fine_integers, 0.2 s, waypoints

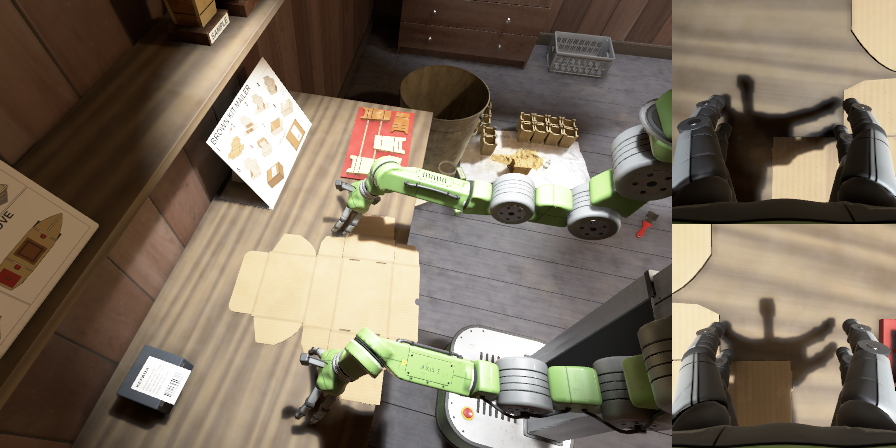R 705 -229 33, 50 -6 -86, 11 -98 14, 126, tips 18 -74 147, 18 74 147, -18 74 147, -18 -73 147. L 643 285 33, 47 18 -87, 12 -98 -14, 126, tips 18 74 147, 18 -74 147, -18 -74 147, -18 72 148. Base. Camera 510 454 996, 17 -54 -83, -96 -27 -3
70463,-22890,3253,29299,2228,7767,12610,1842,-7391,14664,1842,7372,14671,-1842,7370,14671,-1842,-7294,14707,64338,28528,3283,-28844,-1196,-7322,12610,1842,7390,14665,1842,-7406,14654,-1842,-7407,14654,-1842,7226,14751,0,0,0

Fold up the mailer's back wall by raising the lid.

67630,-24490,3146,29317,1263,7047,12610,1842,-7381,14669,1842,7362,14675,-1842,7362,14675,-1842,-7238,14744,64919,27155,3174,-29113,-267,-6917,12610,1842,7400,14657,1842,-7408,14653,-1842,-7408,14653,-1842,7572,14588,1,-6,0
